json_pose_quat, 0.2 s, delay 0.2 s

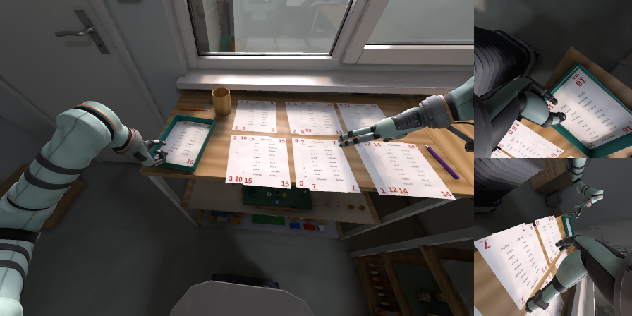R 550 -285 129, 37 6 -93, -17 99 0, 81, tips 13 -20 99, 18 98 100, 3 99 100. L 524 280 78, 82 -21 -53, 56 8 83, 11, tips 12 -23 105, 13 -56 105, 6 -37 63. Base. Head 6 36. Camera 235 9 450, 59 9 -80, 10 -99 -3
{"right": {"position": [0.550, -0.285, 0.129], "rotation": [0.190, -0.082, 0.978, 0.016], "gripper": 0.081, "thumb": [0.013, -0.020, 0.099], "index": [0.018, 0.098, 0.100], "middle": [0.003, 0.099, 0.100]}, "left": {"position": [0.524, 0.280, 0.078], "rotation": [0.411, 0.630, 0.608, 0.255], "gripper": 0.011, "thumb": [0.012, -0.023, 0.105], "index": [0.013, -0.056, 0.105], "middle": [0.006, -0.037, 0.063]}, "base": [0.000, 0.000, 0.000], "head": [0.107, 0.628]}

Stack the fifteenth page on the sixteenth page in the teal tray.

{"right": {"position": [0.550, -0.286, 0.128], "thumb": [0.013, -0.019, 0.099], "index": [0.018, 0.098, 0.099]}, "left": {"position": [0.522, 0.280, 0.132], "rotation": [0.410, 0.630, 0.609, 0.254]}}
